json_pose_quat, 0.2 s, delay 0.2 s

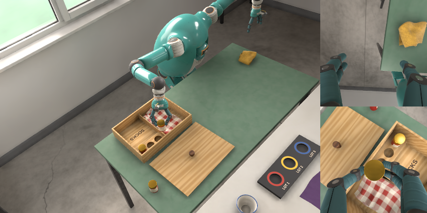R 324 -744 154, 19 -35 -92, -89 -46 -1, 37, tips 0 -27 145, 12 27 146, -12 27 146. L 393 332 169, 1 -1 -100, -17 -99 1, 124, tips 0 71 146, 12 -70 147, -12 -70 147. Base. Camera 1050 -1483 1368, -48 50 -72, 80 58 -13
{"right": {"position": [0.324, -0.744, 0.154], "rotation": [0.101, 0.838, -0.507, 0.175], "gripper": 0.037, "thumb": [0.000, -0.027, 0.145], "index": [0.012, 0.027, 0.146], "middle": [-0.012, 0.027, 0.146]}, "left": {"position": [0.393, 0.332, 0.169], "rotation": [0.003, 0.996, -0.086, 0.004], "gripper": 0.124, "thumb": [0.000, 0.071, 0.146], "index": [0.012, -0.070, 0.147], "middle": [-0.012, -0.070, 0.147]}, "base": [0.000, 0.000, 0.000]}

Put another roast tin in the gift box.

{"right": {"position": [0.278, -0.812, 0.144], "rotation": [0.115, 0.800, -0.564, 0.170], "gripper": 0.022, "thumb": [0.000, -0.011, 0.140], "index": [0.012, 0.015, 0.143], "middle": [-0.012, 0.015, 0.143]}, "left": {"middle": [-0.012, -0.070, 0.146]}}
